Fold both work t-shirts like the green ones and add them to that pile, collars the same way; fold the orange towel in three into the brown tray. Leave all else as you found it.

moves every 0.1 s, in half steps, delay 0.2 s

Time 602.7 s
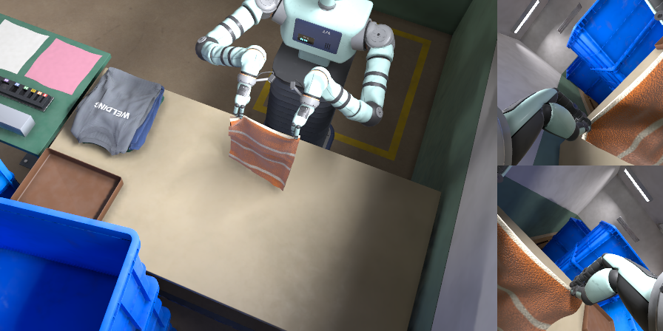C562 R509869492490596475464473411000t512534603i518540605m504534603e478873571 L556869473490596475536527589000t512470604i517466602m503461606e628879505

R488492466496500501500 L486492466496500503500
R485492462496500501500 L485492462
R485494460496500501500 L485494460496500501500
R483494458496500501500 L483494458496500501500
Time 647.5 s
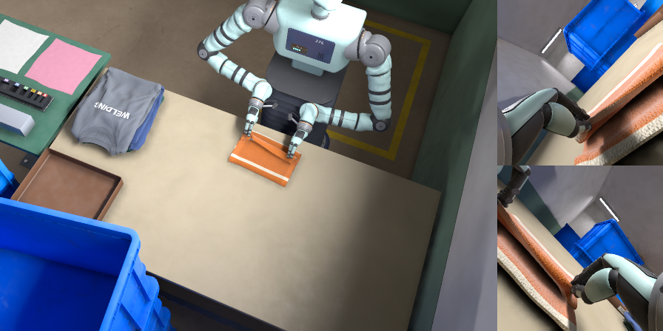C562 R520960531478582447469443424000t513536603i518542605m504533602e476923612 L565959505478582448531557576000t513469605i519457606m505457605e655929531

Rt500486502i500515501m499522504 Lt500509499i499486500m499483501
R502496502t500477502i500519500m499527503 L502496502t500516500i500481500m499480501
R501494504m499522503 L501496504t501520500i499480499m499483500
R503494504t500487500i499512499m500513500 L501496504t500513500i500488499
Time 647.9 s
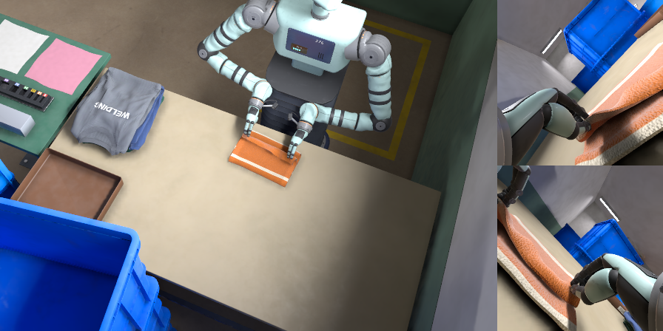C562 R521960531478582447469443424002t513532603i518548605m504545604e476923612 L565959505478582447531557576008t512471604i518451606m504448605e655929531

R503494504t500496500m500507500 L501496504t500505500
Rt500499500 L503494504i500499500m500499500
R501496504i500501500 L503494504498498500500t500499500
R503496504 L501496504i500501500
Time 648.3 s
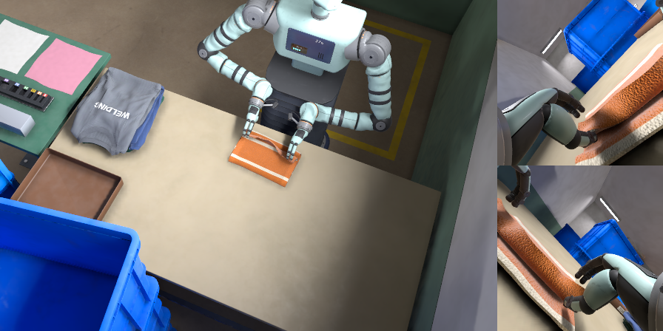C562 R521959531478582447469443424036t513515604i518564605m503563605e476923613 L565959505478582447531557576038t513486604i518435605m503436605e655929531

R503494504 L501496504
L501496504
L501496504
R502496502
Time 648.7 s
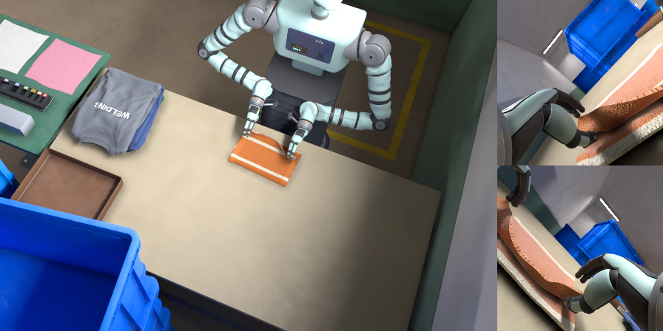C562 R521959532478582447469443424038t513514605i518564605m503565605e476923613 L565959506479582446530558576037t513486604i518436605m503435605e655929532

hold
hold
R503496508 L505496509
R506496515 L508496517
R509496521 L511496524
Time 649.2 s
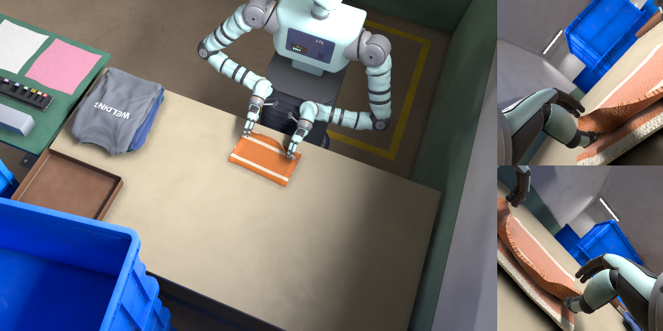C562 R521958532478582447469443424038t513514605i518564605m503565605e476923613 L565958506479582446530558576037t513486604i518436605m503435605e655930533

R509496523 L512496530
R509494523 L512494530e509504511
R509492523 L513492528502502500500
R508488519506500497500 L511488526508500497500
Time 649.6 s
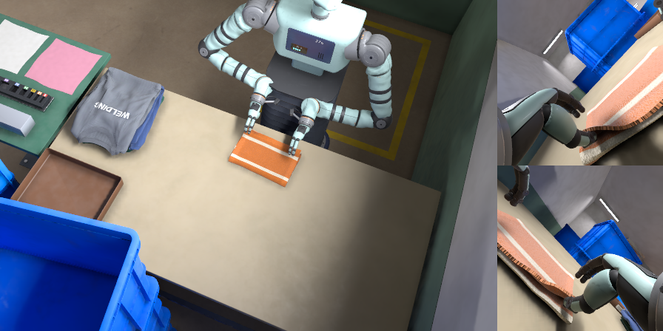C562 R523958536478582447469443424038t513514605i518564605m503565605e477923616 L567958511479582446530558576037t513486604i518436605m503435605e657931536

R508484517513500494500e496496503 L511484522513500494500
R506478515515500494500 L510478517515500494500
R506472513517500494500 L508472515517500494500
R505474509515500496500 L506474513515500494500
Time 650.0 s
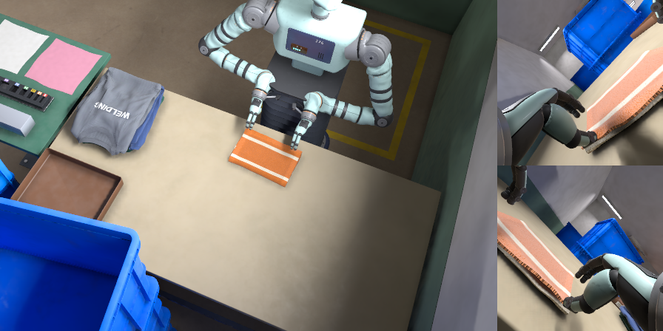C562 R525956541481586452468449421038t513514605i518564605m503565605e476923619 L570956517481586452532551579037t513486604i518436605m503436605e659931539

R503478506508500497500 L505480509509500495500
R501486504504500499500 L503488504
hold
L502498500500500500500
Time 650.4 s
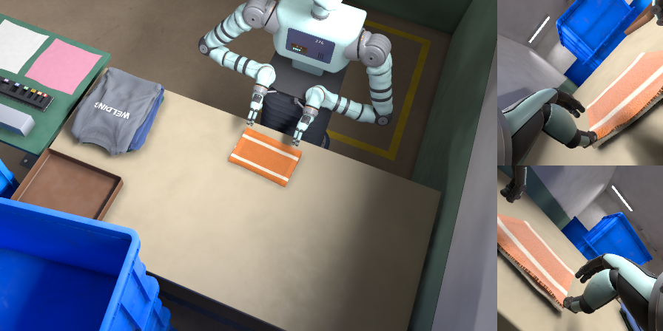C562 R525951543484590460466457416038t513514605i518564605m503565605e477923619 L571951519484590460534543584037t513486604i518436605m503436605e659932541

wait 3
R502498500 L500496500
R500498498
L500498500
hold
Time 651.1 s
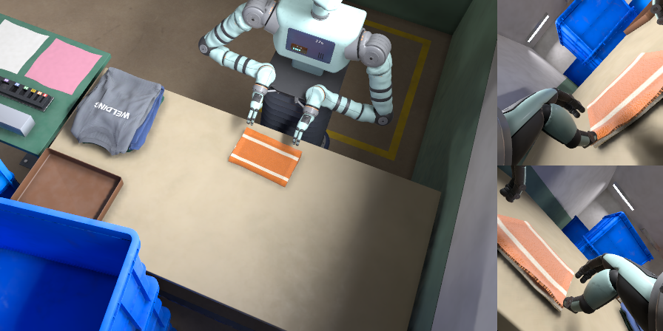C562 R525951543484590460466457416038t513514605i518564605m503565605e477923619 L571951519484591461534542584037t513486604i518436605m503436605e659932541

hold
R500502496504502497500t500502500i500498500m500498500 L500502496504502499500t500498500i500502500m500502500
R501506492509504495500t500505500m500499500 L499506492508502497500t500496500e500494484
R502512486511504495500t500502500m500498500 L497512488513504496500t500498500
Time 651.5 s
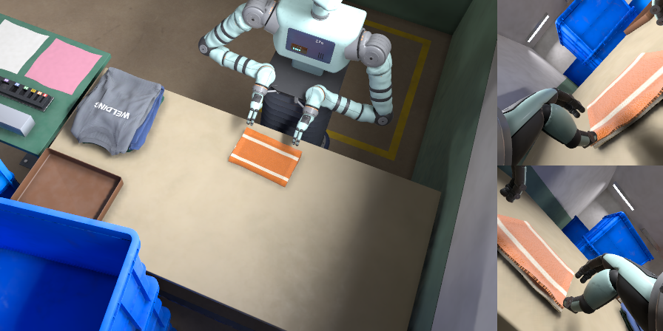C562 R525951542484591461466458416038t513514605i518564605m503565605e477923619 L571951519484591461534542584037t513486604i518436605m503436605e659932541

R500516482515506494500t500505500i500498500 L496516485515506494500t500495500i500503500m500502500
R500518484517506492500t500499500i500499500e512510481 L496518485517506492500t500501500i500500501m500501500
R499520488517506492500i500501500e510508483 L497518490517506492500
R501522492511504495500i500501500e509506489 L499520494511504495500i500499500m500499500
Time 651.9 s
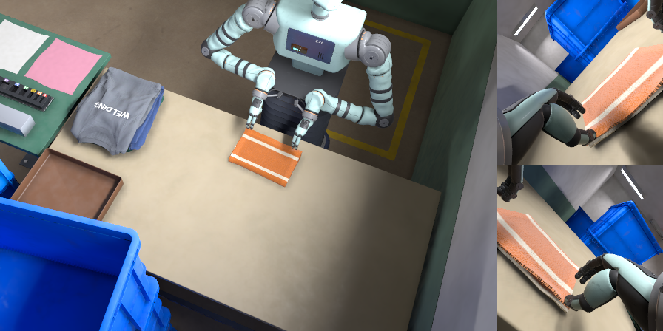C562 R525956539488595473460470413031t513519605i518562605m503562605e480926616 L570956516488595473540530587030t513482604i518439605m503438605e659930536

R500522496504502497500e505504495 L502524496504502499500
R500522500502502498500e500502498 L502524498502502500500
R500522500 L500522500
R502518500 L500516500
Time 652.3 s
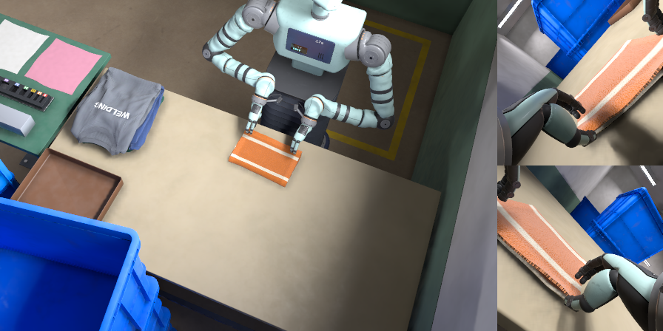C562 R525961538490597478457476413033t513517605i518562605m503562605e481927614 L570961515489597478542524587034t513484604i518438605m503437605e659929534

R502512502 L502512502
R502504502
hold
hold
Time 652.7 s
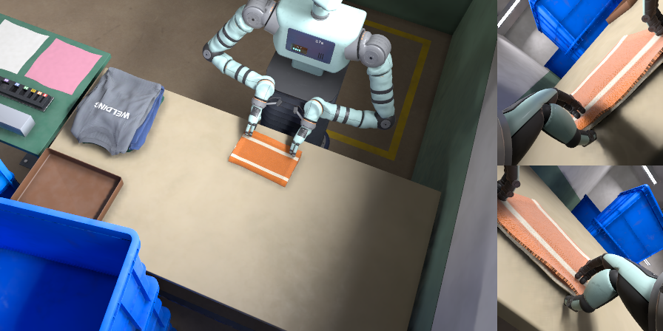C562 R525965537490597478457476413033t513517605i518562605m503562605e481927614 L570965515489597478543524587034t513484604i518438605m503437605e659929534

L500498500
R500498500 L500500500
R500500500 L500500500
L500502500
L500502500
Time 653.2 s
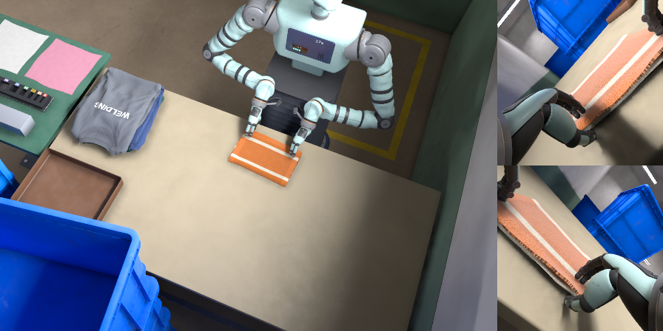C562 R525965537490597478457476413033t513517605i518562605m503562605e481927614 L570965515489597478542524587034t513484604i518438605m503437605e659929534

R500498502 L500502502
R500500502 L502502502
hold
L500500500
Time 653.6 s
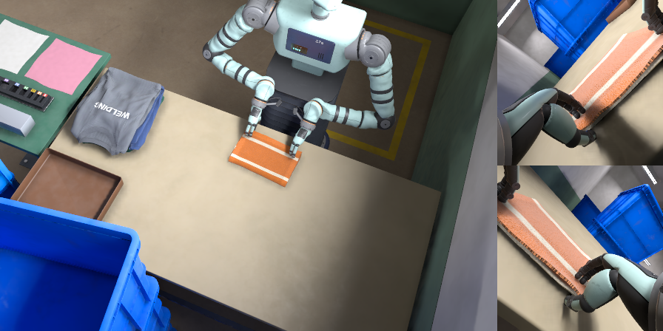C562 R525965537490597478457476413033t513517605i518562605m503562605e481927614 L570966514489597478542524587033t513484604i518438605m503437605e659929534

hold
Lm501501500
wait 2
R500498500
R500500500 L500502500
hold
Lt500500501
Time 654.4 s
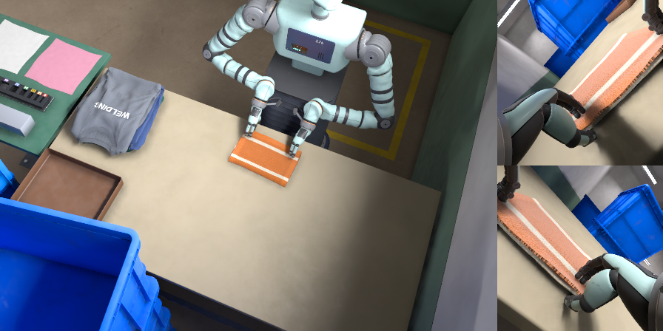C562 R525966537490597478457476413033t513517605i518562605m503562605e481927614 L570966514489597478542524587033t513484604i518438605m504438605e659929534

Lm499500501
R500500500
L502502500
hold
L500502500t499501500
Rt500499500
Lm500500499
Rt500505500i500495500m500495500 Lt500494499i500505500m500506499
hold
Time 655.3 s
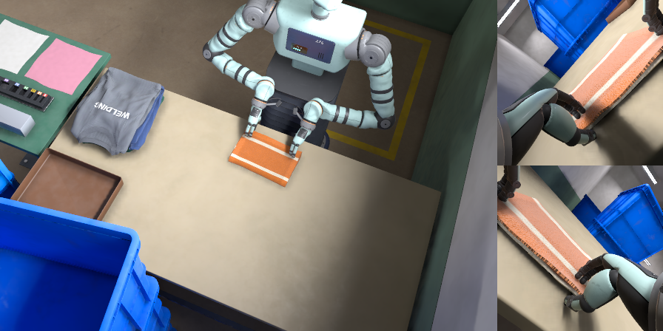C562 R525966537490597478457476413033t513517604i518562605m503562605e481927614 L570966514489597479542524587033t513483605i518438605m503438606e659929534

Rm500495500 Lt500494500i500505500
Rt500504500i500495500m500495500 Lt500496500i500505500m500505500
R502500500t500504500i500495500m500495500 L502500502i500505500m500505500
Rt500504500i500495500m500495500 L502502502t500496500i500506500m500505500
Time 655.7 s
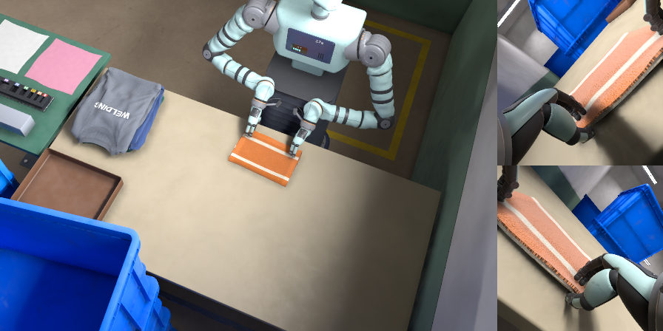C562 R525966537490597478457476413025t513521604i518558605m503558605e481927614 L570966514489597478542524587024t513478604i518442605m503442605e659929534

Rt500504500i500494500m500495500 Lt500495500i500506500m500506500
Rt500504500i500494500m500495500 Li500507500m500506500
Rt500504500i500494500m500494500 Lt500494499i500508499m500507499
Rt500505500i500493500m500494500 Lt500497499i500507499m500503499
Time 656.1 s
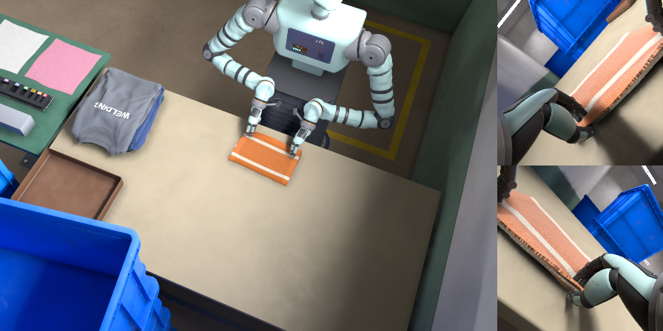C562 R525966537490597478457476413016t513525605i518554606m503554606e481927614 L570966514489597478542525587020t513477605i518445606m503445606e659929534

Rt500505500i500492499m500494499 L502504500t501485496i499512496m501507497
Rt500506500i500490499m500498499 Lt502475491i499518493m501510496
Ri500495499 Lt503468486i498523489m501513494
Rt500514495i499487495m500493497 Lt502474488i499519491m500510496
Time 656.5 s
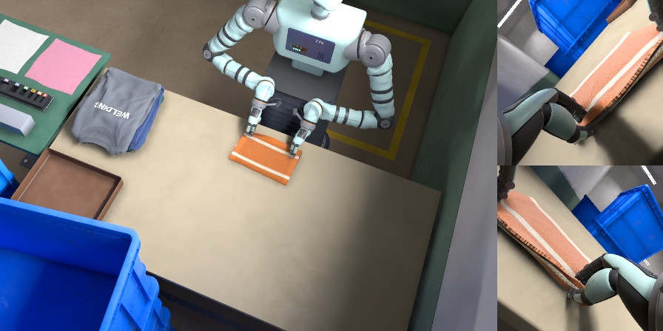C562 R525966537490597478457476413011t513527605i518550607m503551606e481927614 L570966514489597478542525587014t514475605i518448606m503448606e659929534

Rt502525490i498480492m501488496
R500502502t503533483i498476488m501485494
Li501519492
Lt504477489m501509496
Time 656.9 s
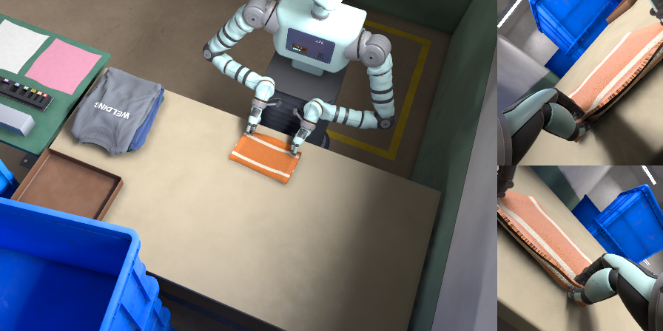C562 R525966537490597478457476413005t513529605i518544606m504548606e481927614 L570966514489597478542525587003t512467603i514452605m503451605e659929534

R500502502
Lt503476488i500520491m501510496
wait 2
R500500502
Lt503475488
hold
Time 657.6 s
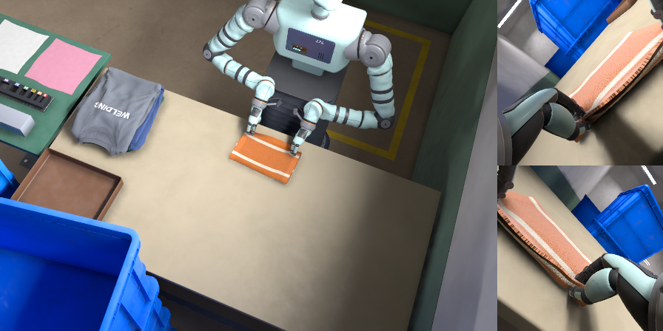C562 R525966537490597478457476413004t513530605i517546607m504548606e481927614 L570966514489597478542525587003t513468603i517452605m504452605e659929534

R498504500t503530485
L500504502i499521490
R500500502 Lm500510495
R500502502
hold
L502504502
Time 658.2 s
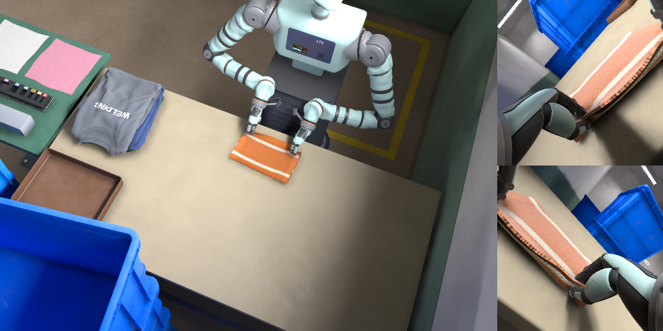C562 R525965537490597478457476413004t513531605i517546607m504548606e481927614 L570966514489597478542525587003t514467603i519452605m503452605e659929534

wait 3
R498494500 L500496502
R498486500 L500486500
R498478500 L500476500
R498472500 L500468500500500498500
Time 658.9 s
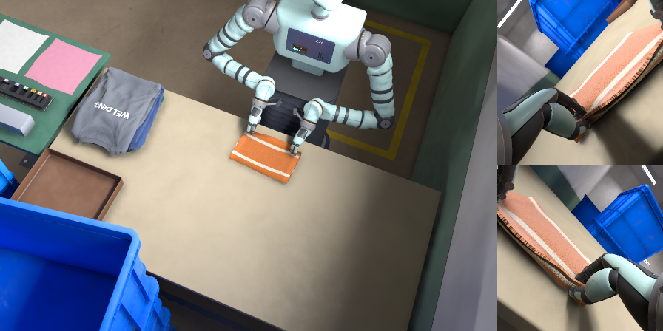C562 R525965537490597478457476413004t513531605i517546607m504547606e481927614 L570966514489597478542525587002t514467603i519452606m503453604e659929534

R498468500 L500466500
R500468500 L500466500e495498495
R500472498500500502500 L500472500500500500500t502475487
R500478498 L502478500
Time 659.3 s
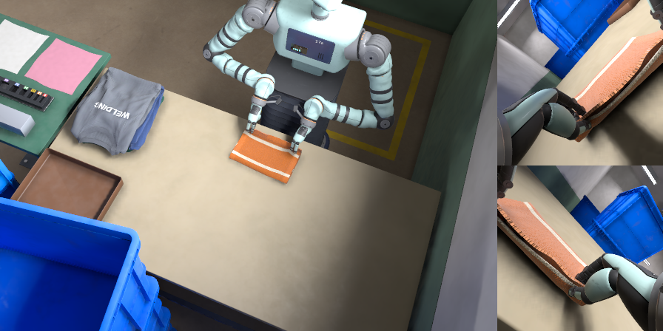C562 R525960537490597479457476413003t513531605i517546607m504547605e482927614 L570960514490597479543524587002t514467603i519453606m503453604e659930534

R500486500e495496493 L502486500
Re493496495
hold
hold
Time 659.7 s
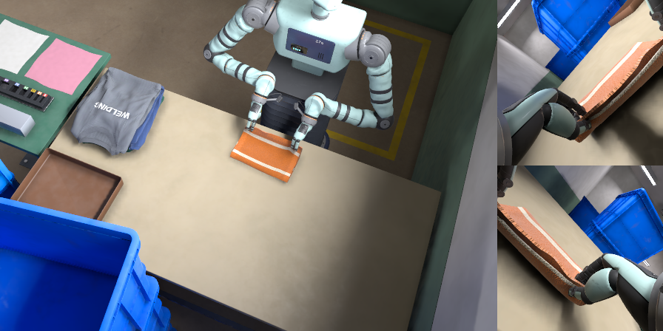C562 R524955536489597479457476413003t513531605i517546607m504547605e482927613 L570956514490597479543523587002t514467603i519453606m503453604e658929534

hold
R498490498 L500490498
R497484494500498500500 L499484494
R496478487498498500500 L497478492
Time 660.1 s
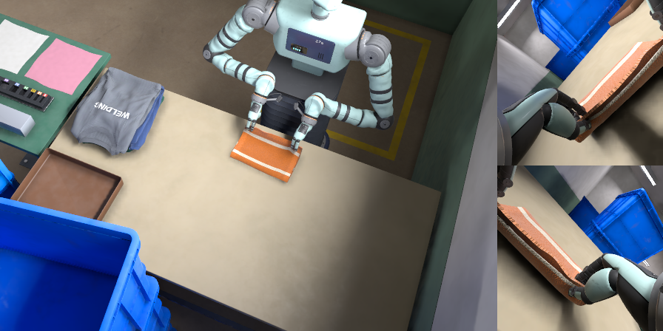C562 R524955536489597479457476413003t513531605i517546607m504547605e482927613 L570955513490597479543524587002t514467603i519453606m503453604e658930534

R496474485 L495474489498498500500
R494470483498498502500 L496470487
R492466481 L496466485498498502500
R491462477498498502500 L494462481e486496484
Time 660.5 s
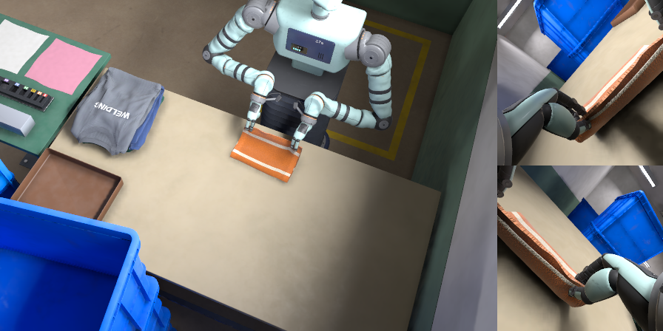C562 R523951533490597478458476413003t513531605i517546607m504547605e481927611 L569951511490597478542524588002t514467603i519453606m503453604e656930533

R489458474 L493458479498498502500e482494482
R488454470498498502500 L491454475
R488450466e492490463 L489452472496498501500
R486448464496498501500 L488448470
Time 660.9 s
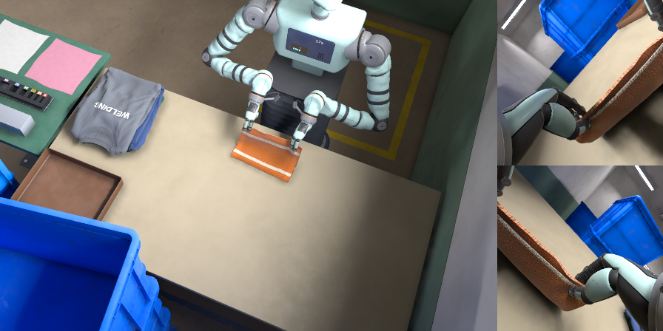C562 R521942527489597477460474412003t513531605i517546607m504547605e481926606 L567943506489597477541525588002t514467603i519453606m503453604e653929531

R485446462496498501500 L486446466496498501500
R485446462496498501500 L486446464
R485444462496498501500t503530485 L486444464496498501500e465488474
R485444462496498501500e491480455 L486444464e463484469
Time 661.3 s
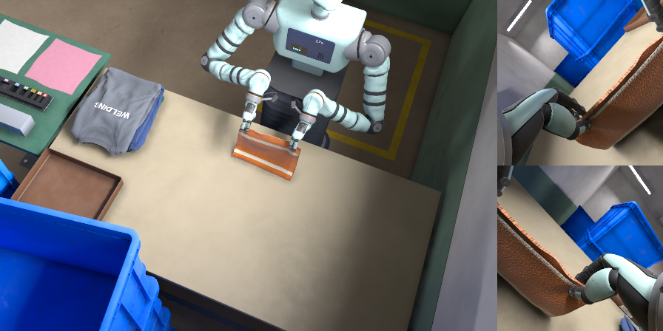C562 R517931518489596474461472412003t513531605i517547607m504547606e480924598 L564932499489596475539528588002t514467603i519452606m503453604e646928527

R485444460e489476454 L485446462496498501500e463482471
R483444460498498502500 L483446460496498501500e465480472
R483446460496498501500 L485446462496498501500e467476470
R483446460496498501500 L485446460
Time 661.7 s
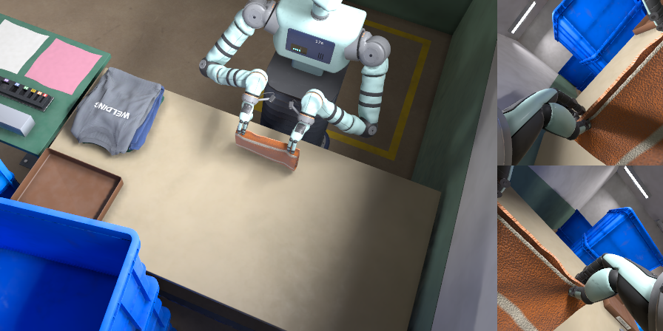C562 R514920509489595472462470412003t513531605i517547607m504547606e479920588 L560920490488595472538530588002t514467603i519452606m503453604e638925521

R485448460496498501500 L483446458496498501500
R485450458496498503500 L483448458
R483450458 L483450458496498501500
R483450458496500501500 L483452458496498503500e484462466
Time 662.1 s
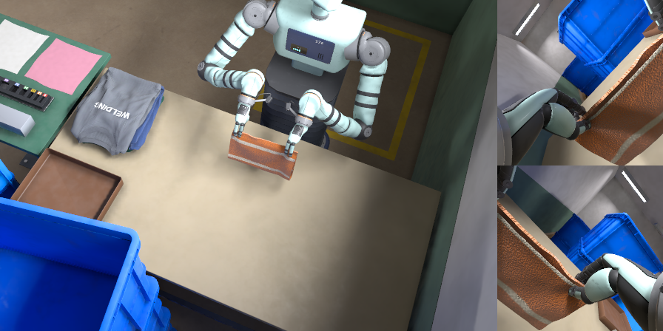C562 R510909499488595470464468412003t513531605i517547607m504547606e478915578 L556909480488595470536532588002t514467603i519452606m503453604e630920515

R483452456494498501500 L483454458496500503500
R483452456494498501500 L483454456494500501500
R481454455494500503500 L483454456494500501500
R482454453494500503500 L483454456496500503500
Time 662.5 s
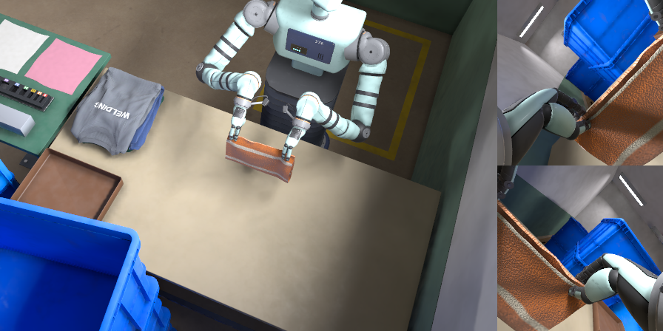C562 R506899489487594467465465413003t514531604i517547607m504547606e477907570 L552899470487594468535535587002t514467603i519452606m503453604e626912508

R482454453494500501500 L482454453496500503500
R482456453494500501500e495458473 L482456451494500503500
R482456453494500503500 L482458451494500503500
R482456451494500503500 L482458451494500503500
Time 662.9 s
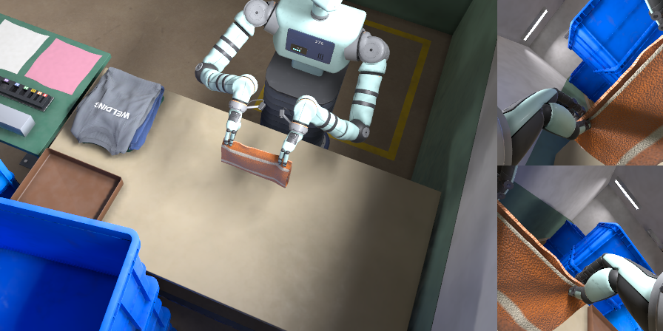C562 R500888476486592464466461414003t514531604i517547607m504547606e477897562 L547888457486592464534538586002t514467603i519452606m503453604e621901501

R480458451494500503500 L482458451e491450479
R482462453 L482460453494500501500
R483464456496500501500 L481464455494500503500
R483468460494500501500 L485468458
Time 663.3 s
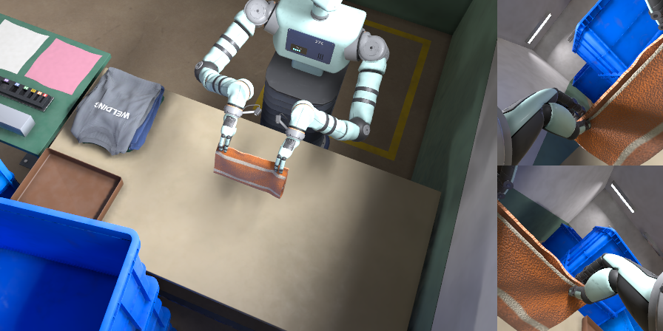C562 R496881466484591461466458416003t514532604i517547607m504547606e477891557 L543881447485591462534541585002t514467603i519452606m503453605e619893497

R484470464494500503500 L487470462496500501500
R488474466 L486474466494500501500
R490476471496500501500 L488478470
R491480475 L491480475498502502500
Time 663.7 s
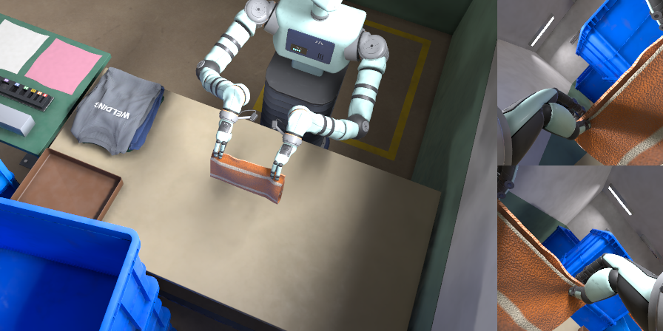C562 R492874455483590459467455417003t514532604i517547607m504547606e480882552 L539874436484590458533545583002t514467603i519452606m503453605e615882495

R493482479496500501500 L493482479496502501500
R494484483 L494484483
R496488487m500488494 L496486487498500502500
R499490496 L499492494
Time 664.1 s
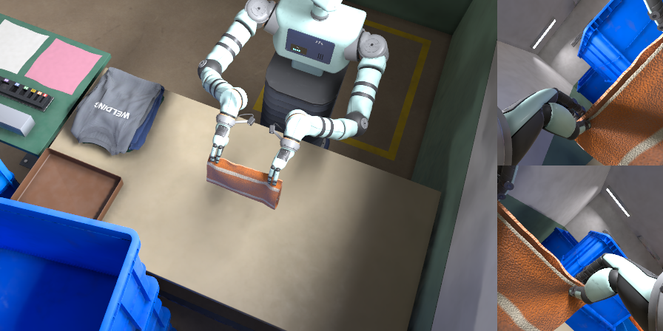C562 R490871450483589457467454418003t513532604i517547607m504547606e481879549 L537871431483589457534546582001t514467603i519452606m503453605e613879494

hold
hold
hold
hold
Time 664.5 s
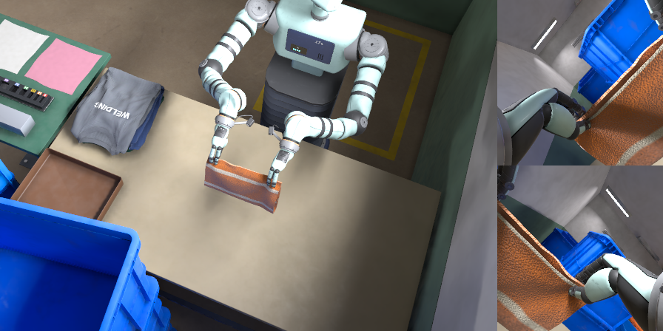C562 R490870449483588457467453418003t513532604i517547607m504547606e482877549 L536870429483588457533547582001t514467603i519452606m503453605e612877494

hold
L501496504
hold
hold
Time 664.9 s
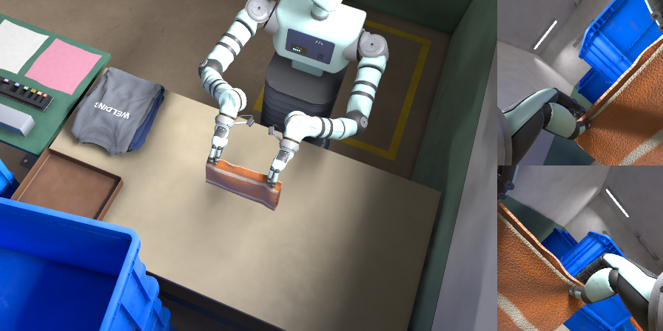C562 R490870449483588457467453418003t513532604i517547607m504547606e482877549 L536870429482588457533547582001t514467603i519452606m503453605e612877494

hold
hold
hold
hold
